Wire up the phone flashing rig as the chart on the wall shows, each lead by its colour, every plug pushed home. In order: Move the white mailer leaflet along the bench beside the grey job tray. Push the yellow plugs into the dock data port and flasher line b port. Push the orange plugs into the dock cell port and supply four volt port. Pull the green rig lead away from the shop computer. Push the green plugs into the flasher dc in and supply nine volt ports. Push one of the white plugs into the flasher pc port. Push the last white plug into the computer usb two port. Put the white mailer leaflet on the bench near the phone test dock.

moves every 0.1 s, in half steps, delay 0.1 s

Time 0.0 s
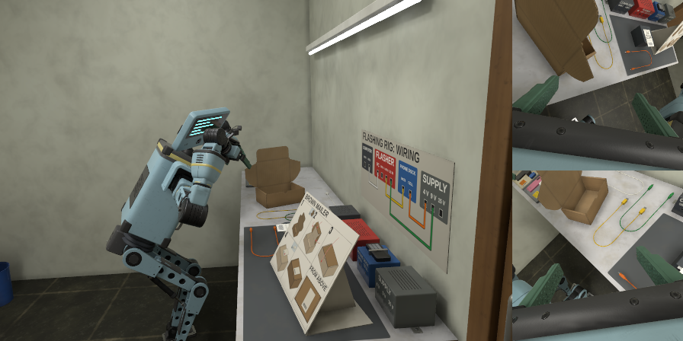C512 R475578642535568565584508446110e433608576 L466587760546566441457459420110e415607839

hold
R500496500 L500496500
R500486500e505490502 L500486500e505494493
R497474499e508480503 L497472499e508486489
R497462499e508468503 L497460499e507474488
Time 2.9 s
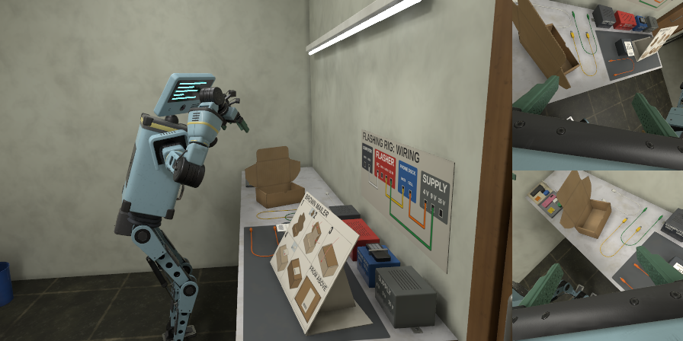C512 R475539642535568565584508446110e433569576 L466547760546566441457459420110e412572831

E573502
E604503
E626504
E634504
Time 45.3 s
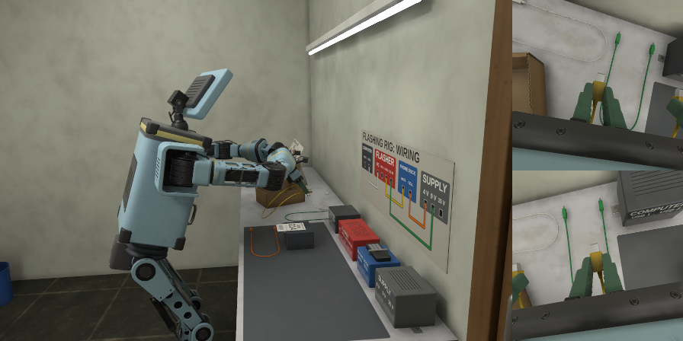C512 R552619669553585506510501401016e511579590 L546618704553585506512500401016e448576733

R472406471497494501500 L466408475499494502500
R473408474500494500500 L467412473499494502500
R477414476500494500500 L470418476502494501500
R480430478 L473434478502494501500
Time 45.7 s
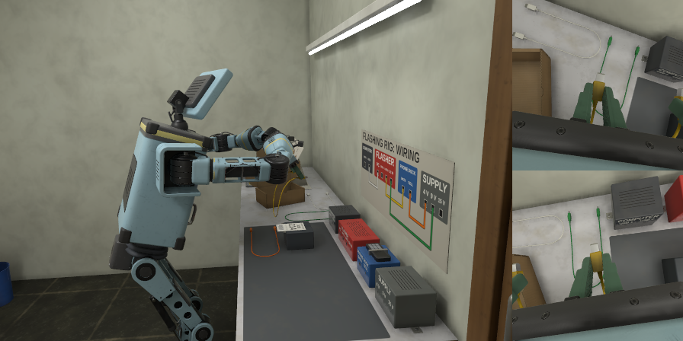C512 R545597663553585509516501401016e514568582 L538596698553585509517500401016e447564736

R487460486 L484460487
R495486497
hold
R502500501
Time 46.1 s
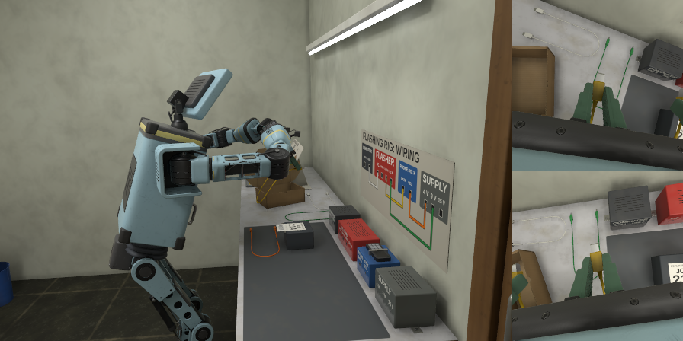C512 R543590661552585509516500401016e514566582 L535589695552585510519500402016e447561735

R500500500500498500500
hold
hold
hold
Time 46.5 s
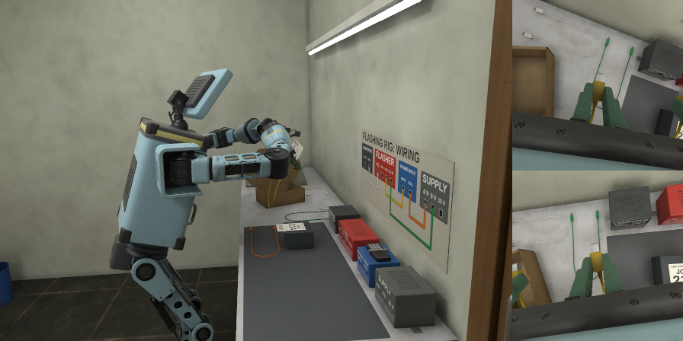C512 R543590661552585509517500401016e514566582 L535589695552585510519500402016e447561735

hold
hold
hold
hold
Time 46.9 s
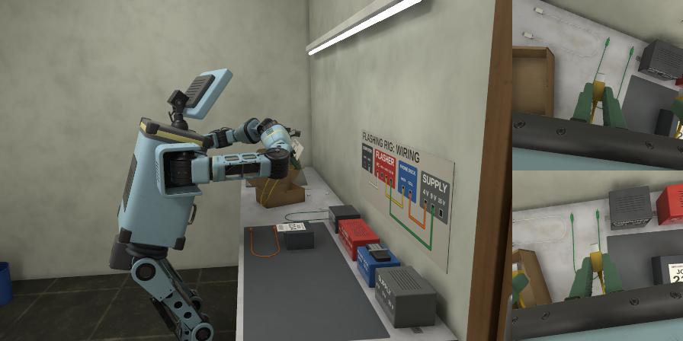C512 R543590661552585509517500401016e514566582 L535589695552585510519500402016e447561735

hold
hold
B500499499
B499496497
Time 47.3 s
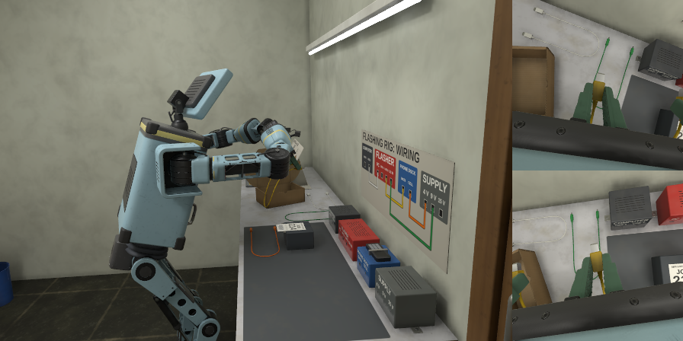C512 R543590661552585509517500401016e514566582 L535589695552585510519500402016e447561735

R501500498 B499492495
B498488492
B497484489
B496479487
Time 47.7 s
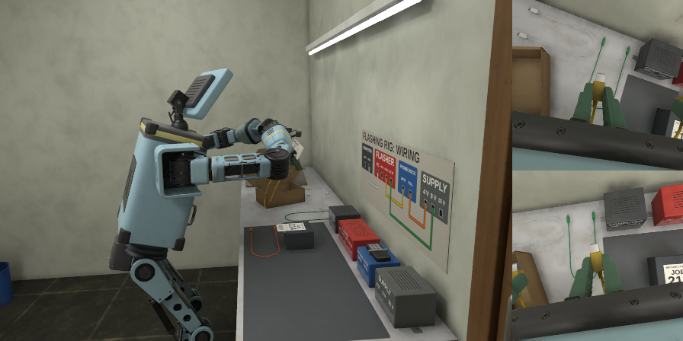C512 R544590656552585508516500401016e515566577 L537589691552585509517500401016e450561732

B496476485
B495473482
B495470480
B494467478
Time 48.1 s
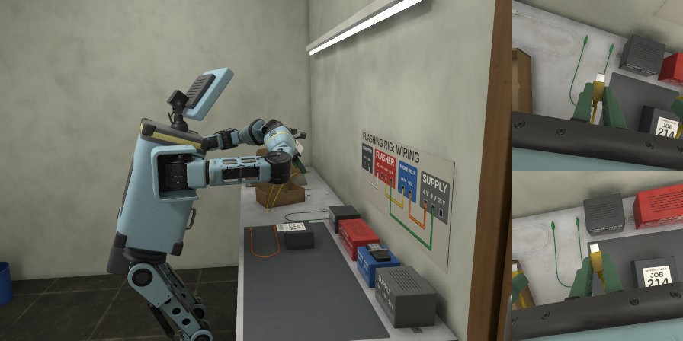C512 R549590636553585506510500401016e515566556 L543590671553585507512500401016e459561715

B494465477
B493464476
B493463476
B493462475
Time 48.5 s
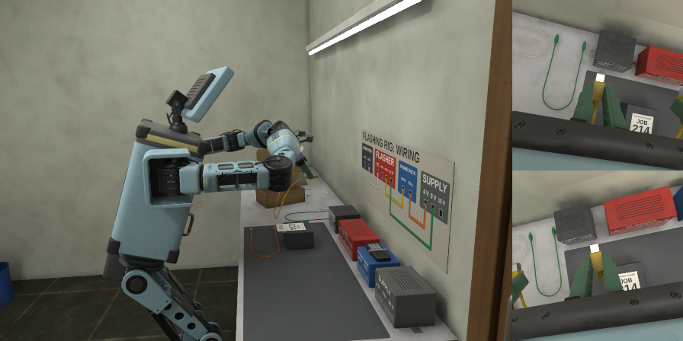C512 R553590610553585502504500400016e513566533 L550590646553585503505500400016e469561695

B493461475
B493462475
B493463475
B493464476
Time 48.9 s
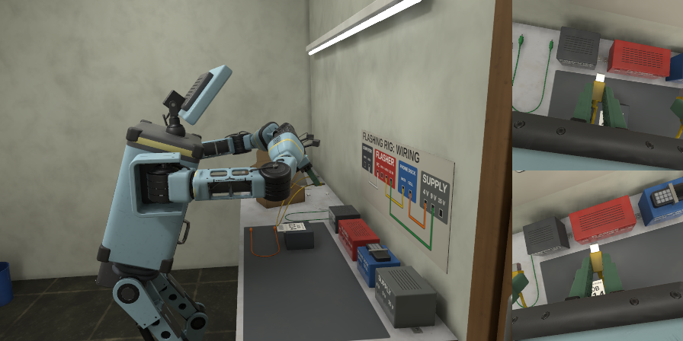C512 R555590582553585498496500400016e510566508 L555589618553585499498500400016e478561673

B494466477
B494468479
B495471481
B496474483
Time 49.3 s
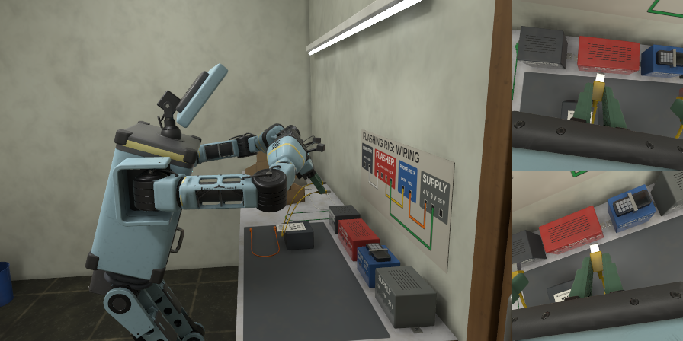C512 R555590557553585495489500401016e505566487 L557589593553585496491500400016e484561654

B496477484
B496480487
B497484490
B498488492
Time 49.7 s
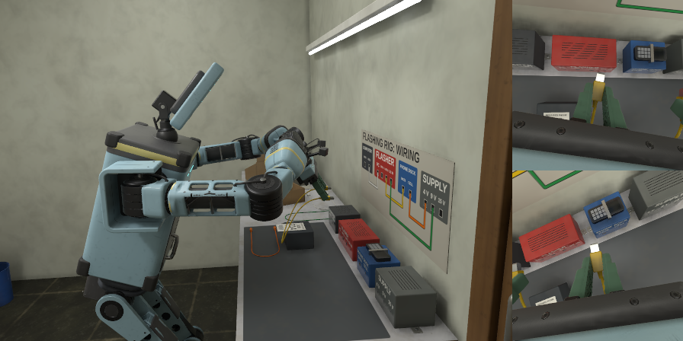C512 R554590541552585493485501401016e502566474 L558589576552585493487500401016e487561641

B499492495
hold
hold
hold
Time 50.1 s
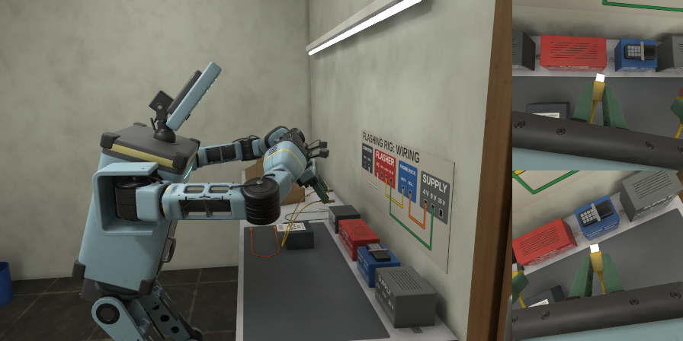C512 R554590536552585492484500401016e501566471 L558589572552585493485500401016e488561639

hold
hold
hold
hold
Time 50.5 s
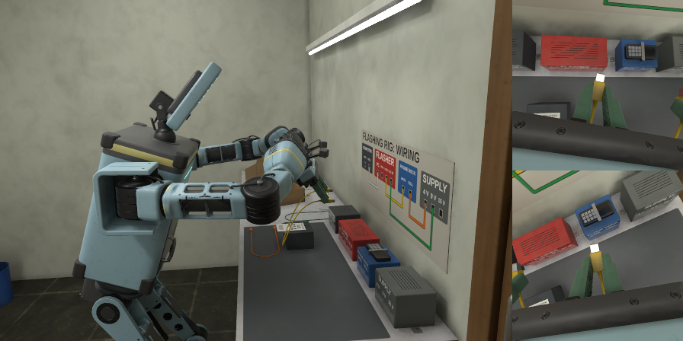C512 R554590537552585492484500401016e501566472 L558589572552585492485500401016e488561639

hold
hold
hold
R508530499500496500500 L504530503500496500500
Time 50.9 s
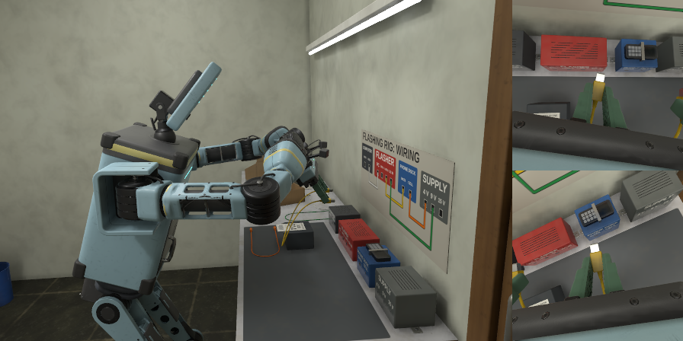C512 R554590537552585492484500401016e501566471 L558589572552585492485500401016e488561639

R516562501500494500500 L509560508500494500500
R522588500500492500500 L512586510500492500500
R524592500500490498500 L514590511500490500500
R524598500500488500500 L514596511500488500500
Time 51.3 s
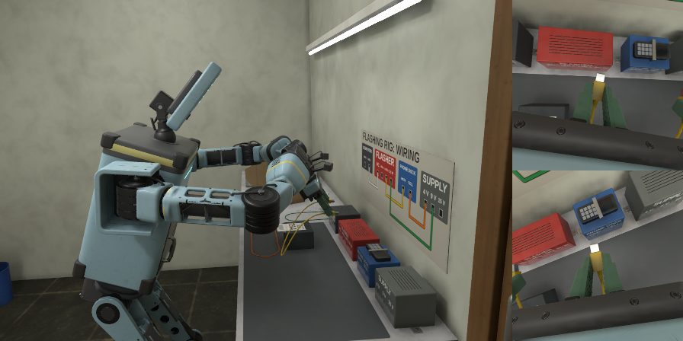C512 R558606537553585494490500401016e500574470 L561606574552585496491500400016e488570639

R524596500500488500500 L513594508498488500500
R524596500500488500500 L512596510500490500500
R524598502500488498500 L514596511500490500500
R524598504502490498500 L512596510500490498500
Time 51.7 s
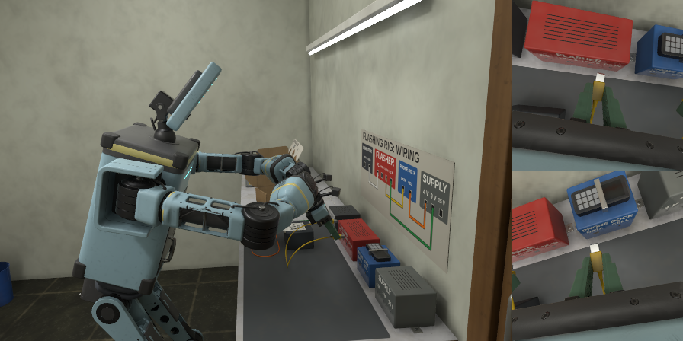C512 R564627537553585499499499400016e498584469 L564626576552585500500500400016e487580637

R524596504502492500500 L512594510500492498500
R520586503500494500500 L511582510500494500500e496532485
R516570503500494500500 L509566508500494500500
R510540502 L505538505
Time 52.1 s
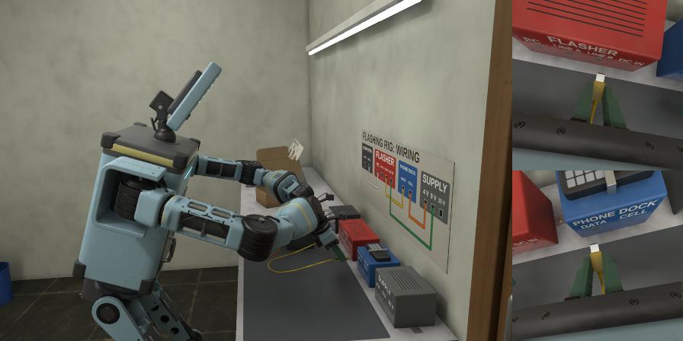C512 R568644537553585501503500400016e496591472 L566643578553585503505500400016e486586634

hold
L500500500
hold
R502502498 L502500500
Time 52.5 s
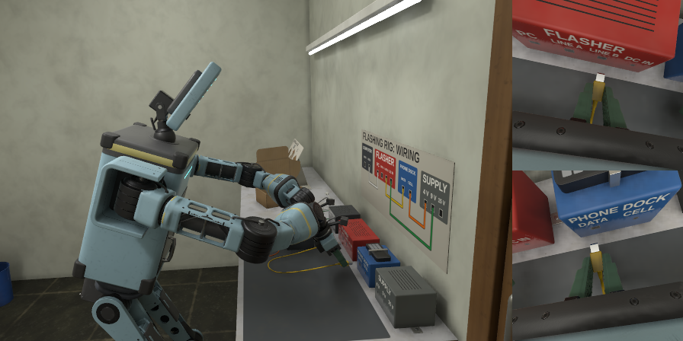C512 R569647537553585502504500400016e496593473 L567646579553585503506500400016e486589633

R513502494 L512500502
R524504492500502498500 L523502506498498500500
R525502494 L526502504
R521502497 L522500502
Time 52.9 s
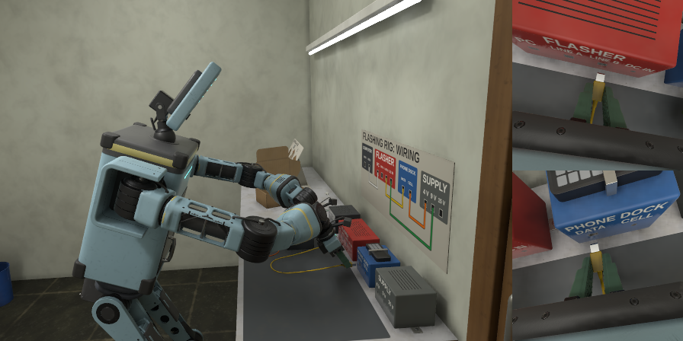C512 R572648536553585502503500400016e496593474 L570646579553585503506499400016e487589632

R518498501 L518498501
R518498503 L516500501
R522500502 L520502501
R524502500 L526500502
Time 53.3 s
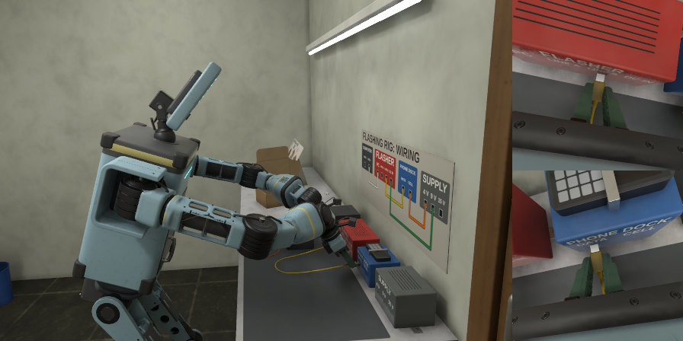C512 R576648536553585502503500400016e496592478 L574646579552585503506499400016e488588628

R524502500 L526500502
R524502502 L522500502
L522500502
hold
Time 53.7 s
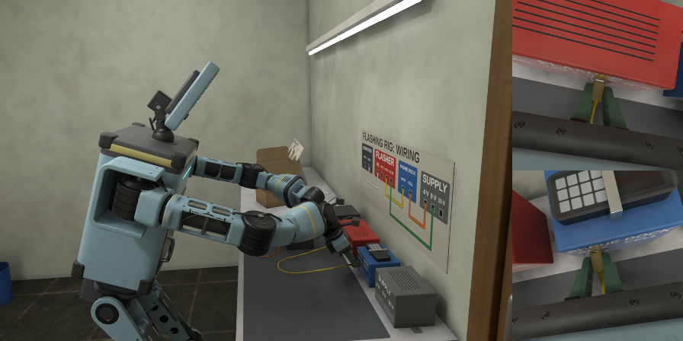C512 R578648536552585501503500400016e497591480 L576646580552586503506500400016e488588625

R508502499 L508500501
R504502501 L502500500
R500502500 L500500500
R498502500 L498500500
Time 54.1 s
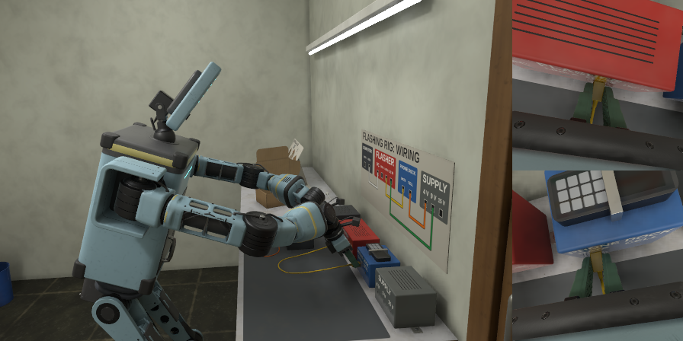C512 R578648536553585502503500400016e497592479 L576646580553585503506499400016e488588626

hold
hold
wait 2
R498502500500500500512 L498500500500500500512
hold
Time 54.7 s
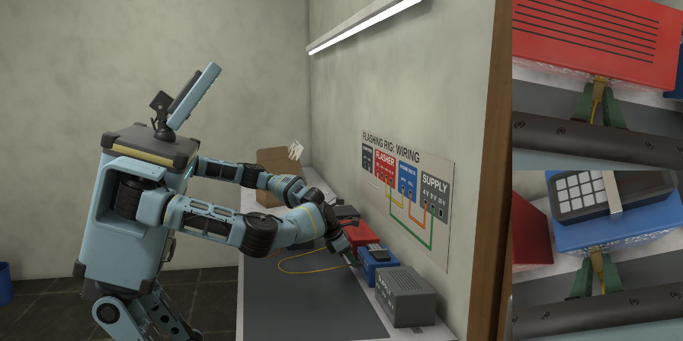C512 R578648536554584502503500400016e497592479 L576646580553585503506499400016e488588627

hold
L500498502
R496484499 L494486501
R484460499 L484462499
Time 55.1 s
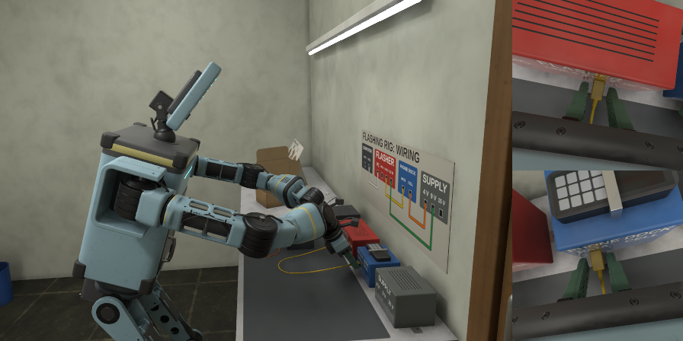C512 R578648536554584502504500400028e496592479 L576646580553585503506499400028e488588627

R472436499502498500500 L470436499500498500500
R459426501500496502500 L456422499500496502503
R464426510500486502506 L445428499502486502513
R476442524499470504500 L437442502502472502500
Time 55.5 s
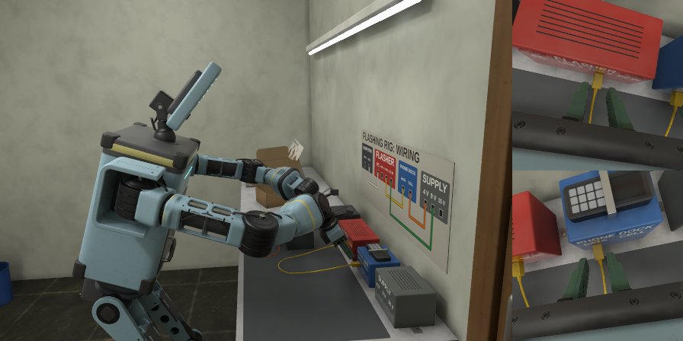C512 R572636536553584503505500400028e497588472 L569634579553585503508499400028e487584633

R488454533499460506504 L435456503499462504506e503478509
R496460538499456504500 L440460504499458504500
R501468531500466502500 L457472505499466504500
R500486514500484502500 L480486501
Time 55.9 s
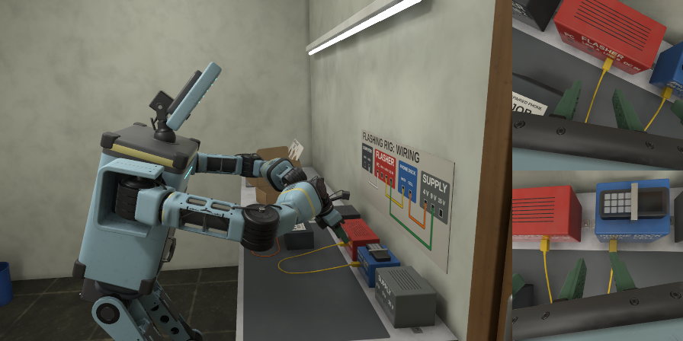C512 R569625543548586517534500406036e499582471 L555623580548586517535499406047e488578636

L494498499
L500502500502498500500
hold
L500500500500500500500
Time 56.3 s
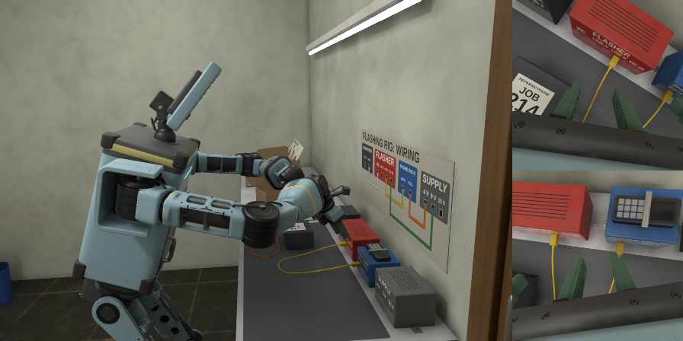C512 R569624544546587519538500407036e499581471 L553622580547586520539500408047e488578635

B500500503
B499498511
B497496523
R500500500 B496493536
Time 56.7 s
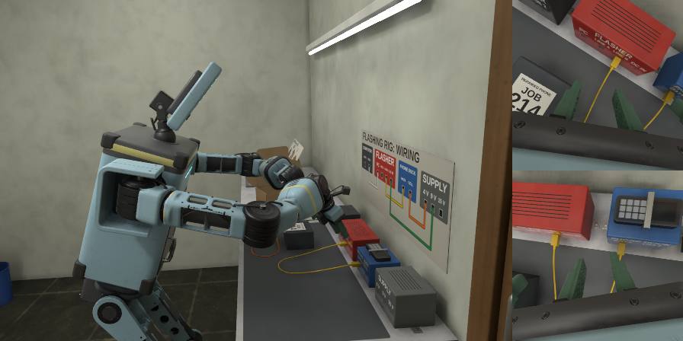C512 R569624547546587520539500408036e501581473 L552622583547586521541500409047e484578638

B495491547
B494489557
B493488565
B492486572
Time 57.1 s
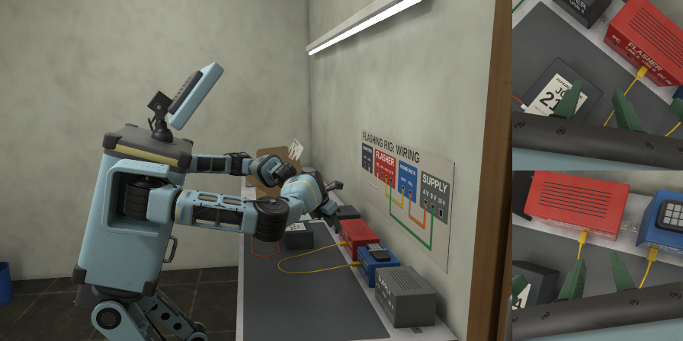C512 R564624568542587527553501415036e509581486 L543622601543586527554500416047e466578645

B492485575
B492485577
B492485577
B492486576
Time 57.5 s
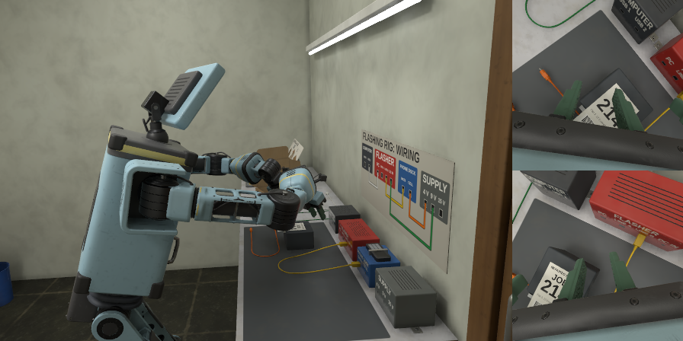C512 R552624597535587536570500429036e517581504 L524622624536586536571500430047e438578650

B493487572
B493488566
B494489558
B495491548
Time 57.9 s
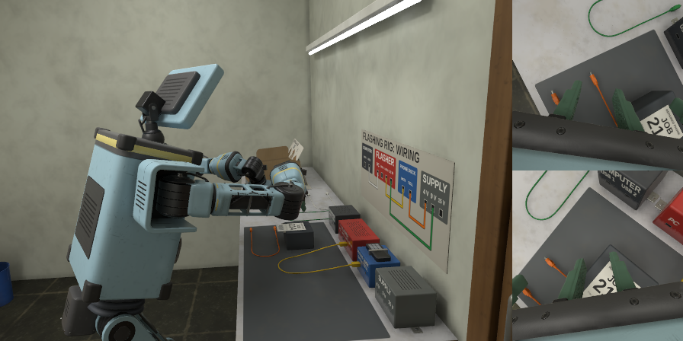C512 R537624619528587541582500443036e519581519 L504622640529586542583500445047e419578650

B496493537
B497495525
B498497513
hold
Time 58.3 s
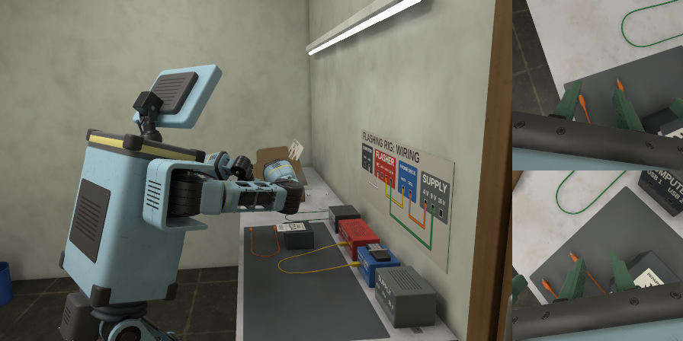C512 R525624631523587545589500454036e520581530 L490622648523586545589500455047e404578647

hold
hold
hold
hold
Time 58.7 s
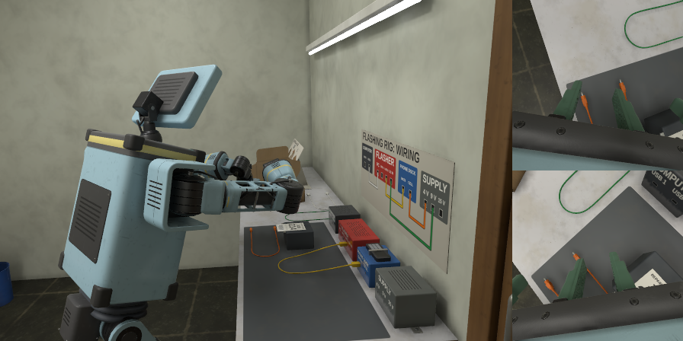C512 R525624631523587545589500454036e520581529 L490622648523586545590500455047e404578647

R497502500500498500500 L497502497500498500500
R488518505498486501500 L488520486500488500500
R476538509497472500500 L478540474498474501500
R466558513497460500500 L470558460497462503500
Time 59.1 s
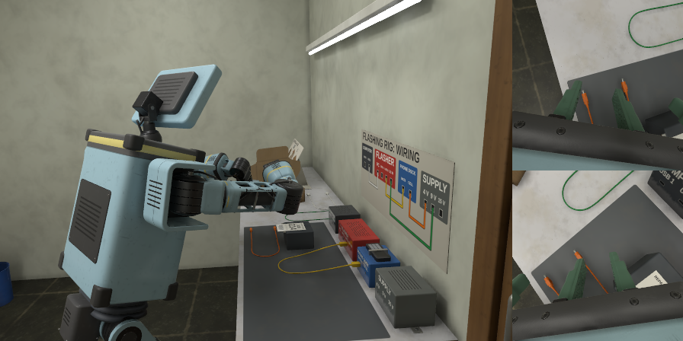C512 R522628632518587546593500463036e519583530 L487626645518586547593500464047e405581646

R459564513496454501500 L464564454497456503500
R462560511496458501500 L466562456498458501500e516536479
R469546510497466500500 L472548466498466501500e514512486
R484526506500480500500 L483528480498480501500e511500494
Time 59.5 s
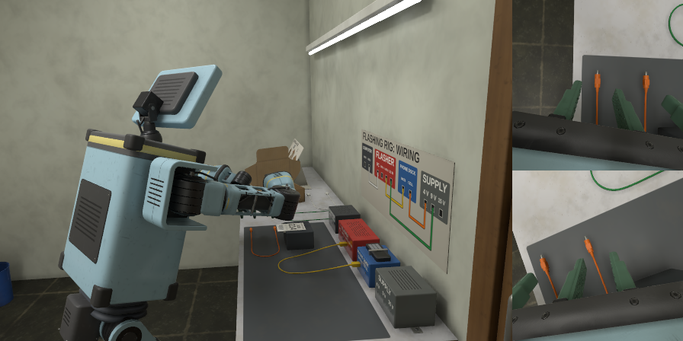C512 R515640635503589546600500493036e516589532 L480639636503587549600500493047e409588642

L495508494e504496499
L499502498500500500500
R500498500500500500500 L502498499
L500500500
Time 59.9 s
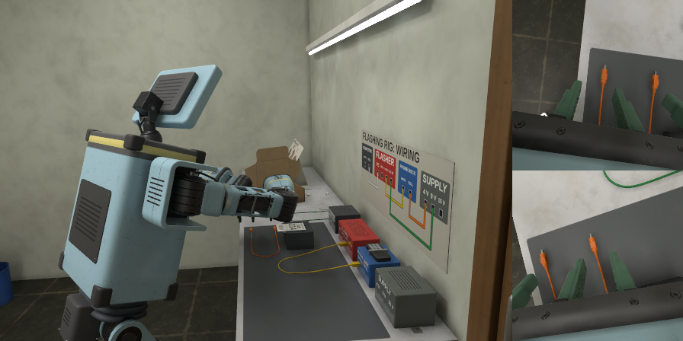C512 R514641635502588547600500496036e516589532 L480640635502587549600500496047e409587642

R498506504500500500497 L503504503500500500492
R497526521500500500497 L507526518500498500500
R492550538 L512550529498496501500
R495554538497500500500 L507554530
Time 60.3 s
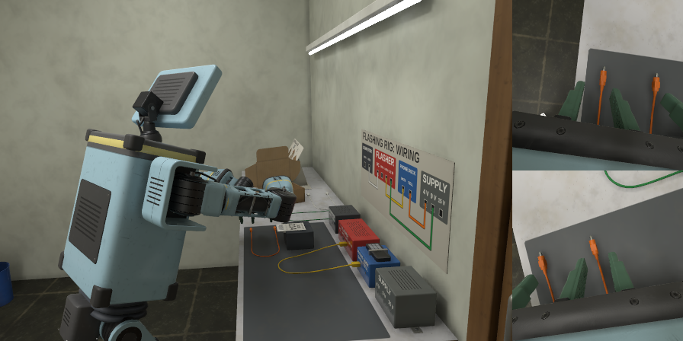C512 R514645637502589546600500496033e514590534 L481644638501587549600500497039e409588641

R499544527 L502542524
R500528516 L500526516
R499520508 L501518510
R501512507 L499512506
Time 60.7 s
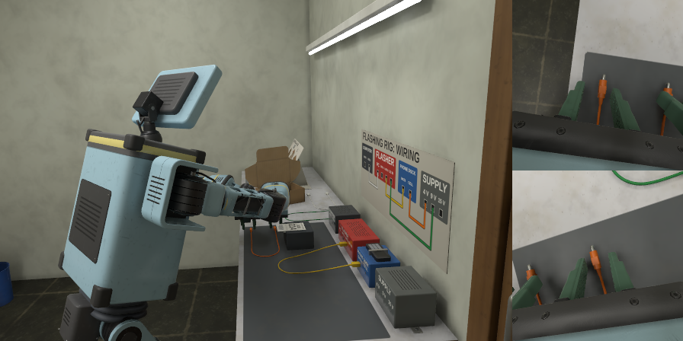C512 R513654643502589545600500496033e505593542 L481652643501588548600500498039e409592640

R501508504 L500510503
R500504503 L500504503
hold
hold
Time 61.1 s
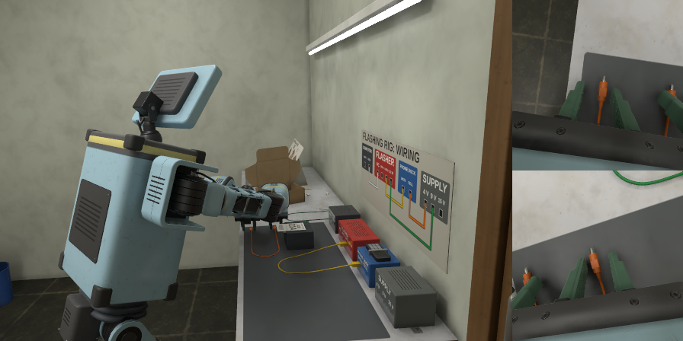C512 R513655644502589545600500496033e504593543 L481653643501588548600500498039e409593640

hold
R500502500 L500502500
R500504500 L500506500
R500506500 L500506500
R500506500 L500504500
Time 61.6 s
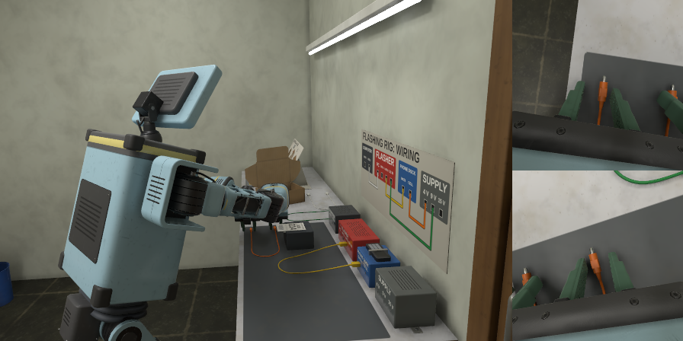C512 R513656644502589545600500496033e503594543 L481654643501588548600501498039e409593640

R500504500
L500502500
R500504500500500500467 L500502500500500500461
hold
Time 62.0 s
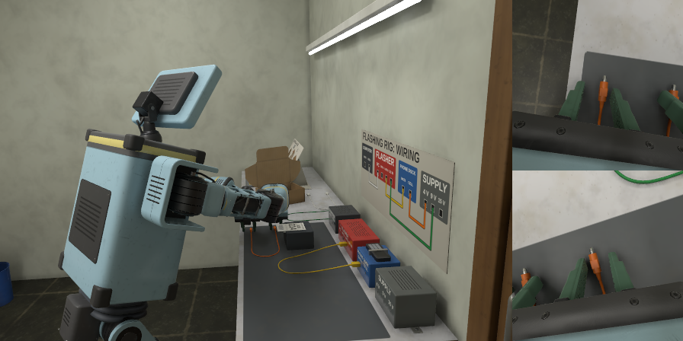C512 R514656644502589546600499496027e503594543 L481655643501588548600500498037e409593640

hold
hold
hold
L501500502
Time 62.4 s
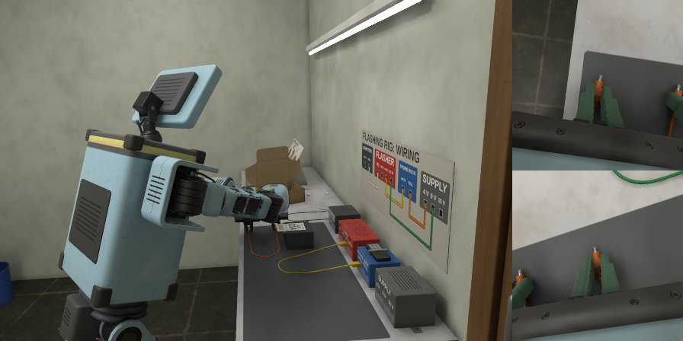C512 R514656644502589546600499496011e504594543 L481655643501588548600500498011e409593640

hold
hold
hold
R492478499 L484478500
R482454497 L467454498
